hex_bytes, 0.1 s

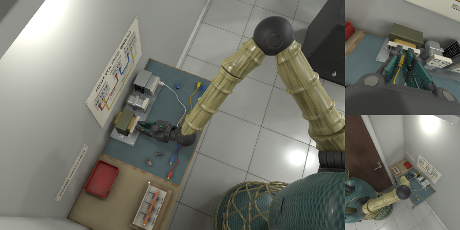R -97 1151 394, -79 52 32, 38 1 93, 13. Camera 1229, 3 93 37, 100 -3 0

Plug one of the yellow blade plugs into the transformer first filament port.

80C7FD811800800800FFF
